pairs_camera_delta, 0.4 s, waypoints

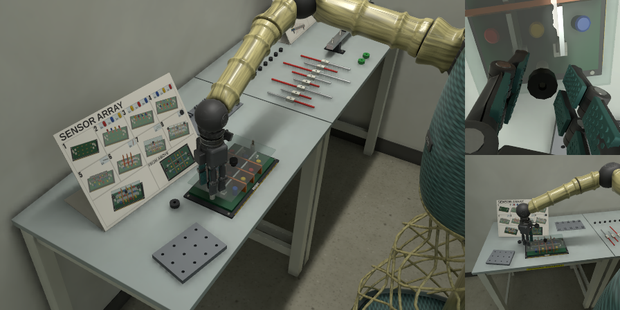R -58 77 1436, -2 77 63, 58 52 -63, 40. Camera 1058, 1 -77 -64

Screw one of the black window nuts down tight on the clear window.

position x=+0 y=+0 z=+1 rotation rx=+0.9 ry=-36.7 rz=-30.4
